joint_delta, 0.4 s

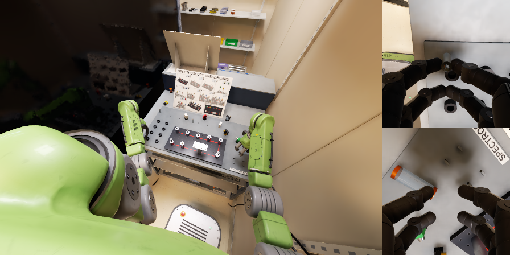R joints -10 5 47 59 124 143 -6, 542 -115 86, 0 0 -100, -77 64 0, 28, tips 18 -22 147, 18 22 147, -18 22 146, -18 -22 146. L joints 43 -4 56 53 132 132 -86, 411 504 57, 0 0 -100, 100 8 0, 7, tips 18 12 146, 18 -12 146, -18 -6 144, -18 6 144. Torso joints 782. Base. Camera 103 31 761, 56 23 -80, 39 -92 0

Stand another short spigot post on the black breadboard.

R500501499499501499500501t500500500i500500500m500500500r500500500 L399484588489413619514493t500491496i500513495m500507496r500493496
